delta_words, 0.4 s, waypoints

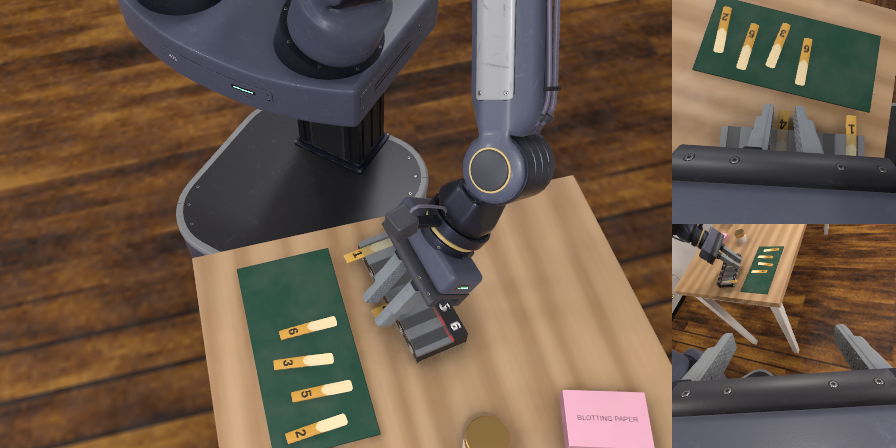R -397 508 650, 48 63 -61, -84 14 -52, 110. L 17 744 383, -54 81 -23, -39 0 92, 22. Camera 781, -4 83 55, 100 5 0

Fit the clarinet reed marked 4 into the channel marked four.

R tipaway 0 L up 21 tipaway 0 open 40
